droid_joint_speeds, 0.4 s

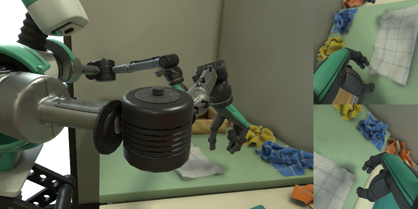R joints 104 38 -82 96 68 -81 54, 594 -94 85, -19 -2 -98, 98 8 -20, 45, tips 15 17 124, 24 77 125, 6 77 125, -10 40 66, -22 39 59. L joints 90 53 -66 106 79 -78 11, 546 158 79, -16 13 -98, -76 62 21, 44, tips 14 -17 124, 24 -77 126, 6 -76 125, -10 -40 66, -21 -39 59. Torso joints 140. Base. Camera 261 -689 377, 22 94 -26, 98 -21 4

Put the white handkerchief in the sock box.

[0.02, 0.00, 0.02, -0.01, 0.01, -0.01, -0.02, 0.53, 0.000, 0.000, 0.000, 0.000, 0.000, 0.000, 0.000, 0.000, 0.000, 0.000, 0.000, 0.000, 0.000, 0.000, 0.000, 0.07, 0.01, -0.05, 0.01, 0.05, 0.01, -0.01, 0.54, 0.000, 0.000, 0.000, 0.000, 0.000, 0.000, 0.000, 0.000, 0.000, 0.000, 0.000, 0.000, 0.000, 0.000, 0.000, 0.000, 0.000, 0.000, 0.000]
